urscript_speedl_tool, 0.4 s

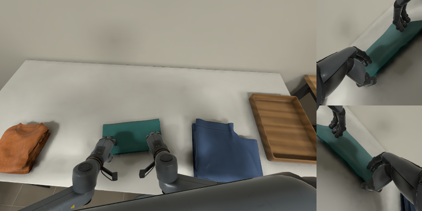R -25 716 249, -2 98 19, -31 -19 93, 46, tips 17 15 124, 26 78 125, 6 78 125, -15 78 121. L -216 718 227, -2 98 18, -8 18 -98, 46, tips 17 -15 124, 26 -78 125, 6 -78 124, -15 -79 121. Base. Head -9 56. Camera 1550, 0 83 56, 100 0 0

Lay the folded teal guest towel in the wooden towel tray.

speedl(in_tool([0.000, -0.006, 0.017, 0.00, 0.00, 0.00]), a=5) # right
rq_move(131) # right
set_thumb([0.000, 0.000, 0.000]) # right
set_index([0.000, 0.000, 0.000]) # right
set_middle([0.000, 0.000, 0.000]) # right
set_ring([0.000, 0.000, 0.000]) # right
speedl(in_tool([0.001, 0.005, 0.015, 0.00, 0.00, 0.00]), a=5) # left
rq_move(132) # left
set_thumb([0.000, 0.000, 0.000]) # left
set_index([0.000, 0.000, 0.000]) # left
set_middle([0.000, 0.000, 0.000]) # left
set_ring([0.000, 0.000, 0.000]) # left
set_base([0.000, 0.000, 0.000])
set_head([0.00, 0.00])
